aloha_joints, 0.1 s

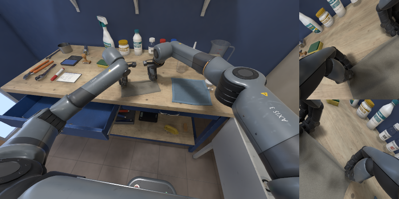R joints 87 18 -81 36 -88 57 -172, 693 72 175, -16 -7 -98, 87 46 -17, 0, tips 17 43 122, 24 57 125, 6 55 123, -13 52 121. L joints 38 46 -32 103 37 -92 58, 626 236 176, -16 -6 -99, -94 -30 17, 0, tips 18 -44 121, 25 -59 124, 6 -57 124, -13 -54 121. Torso joints 623. Camera 127 11 628, 65 9 -76, 14 -99 0
[0.661, 0.803, -0.551, 1.790, 0.651, -1.605, 1.008, 0.00, 0.018, -0.044, 0.121, 0.025, -0.059, 0.124, 0.006, -0.057, 0.124, -0.013, -0.054, 0.121, 1.525, 0.317, -1.407, 0.637, -1.535, 0.990, -3.006, 0.00, 0.017, 0.043, 0.122, 0.024, 0.057, 0.125, 0.006, 0.055, 0.123, -0.013, 0.052, 0.121, 0.623]

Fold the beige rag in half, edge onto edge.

[0.660, 0.803, -0.550, 1.791, 0.650, -1.605, 1.008, 0.06, 0.017, -0.033, 0.123, 0.025, -0.062, 0.125, 0.006, -0.062, 0.125, -0.014, -0.063, 0.121, 1.525, 0.316, -1.406, 0.636, -1.535, 0.990, -3.007, 0.06, 0.017, 0.033, 0.123, 0.024, 0.062, 0.124, 0.006, 0.062, 0.124, -0.014, 0.061, 0.121, 0.623]
